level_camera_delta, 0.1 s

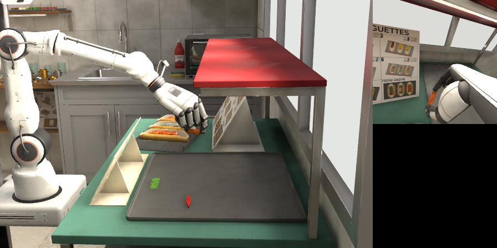R 17 433 1497, 25 92 30, 81 -3 -59, 28, tips 23 33 176, 21 100 178, 9 64 89, -14 61 79, -31 60 72. Base. Camera 540, -1 27 96, 100 2 0

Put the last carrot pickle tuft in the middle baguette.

R481496553501491502485t501508498i501492499m500500500r500500500l501500500 B500500500
